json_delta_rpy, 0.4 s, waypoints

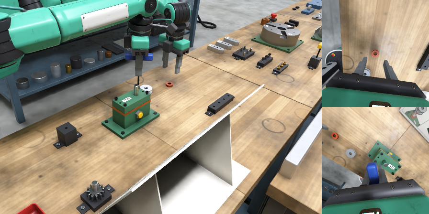R 591 197 163, 0 0 -100, 55 -84 0, 17. L 604 418 82, 0 0 -100, 97 -24 0, 50. Camera 985 -468 580, -34 74 -58, 88 46 7

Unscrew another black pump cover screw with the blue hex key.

{"right": {"position": {"x": -0.5, "y": 0.3, "z": 9.2}, "rotation": {"roll": -0.1, "pitch": 0.1, "yaw": -18.0}, "grip": 0.00}, "left": {"position": {"x": 0.1, "y": 0.1, "z": 0.0}, "rotation": {"roll": 0.1, "pitch": 0.0, "yaw": 0.0}}}
